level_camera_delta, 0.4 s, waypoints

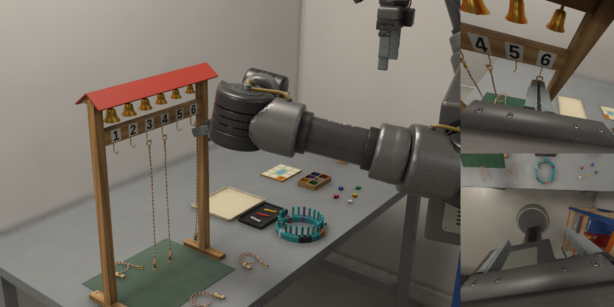R 357 297 1345, 0 100 0, 42 0 91, 110. L -74 477 1366, -72 38 58, 63 0 78, 3. Base. Camera 835, 0 36 93, 100 0 0

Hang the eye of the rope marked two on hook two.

R500500499500500500500 L502500446499500499497 B500500500
